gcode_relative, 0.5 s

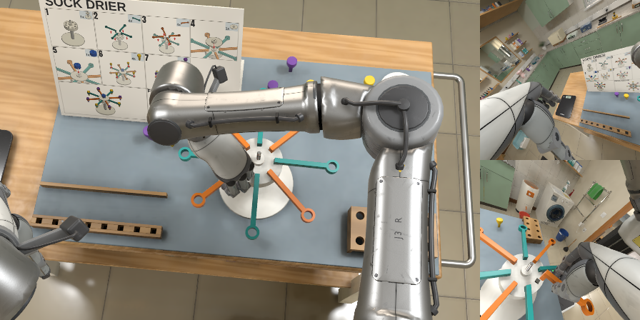R 517 -369 209, 0 1 -100, -100 -6 0, 5, tips 17 40 134, 25 62 135, 7 61 135, -12 60 131. L 558 -49 482, 0 0 -100, -100 0 0, 104, tips 9 10 133, 25 -112 135, 6 -113 135, -11 -113 131. Base. Camera 258 -165 1165, 27 -23 -94, -64 -77 1

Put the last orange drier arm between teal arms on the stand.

T1 G91 G1 X-0.5 Y-0.6 Z-11.1 A0.0 B0.1 C0.3 S0.0
T1 M100 (middle) -0.4 -1.0 -0.6
T2 G91 G1 X0.0 Y0.2 Z0.0
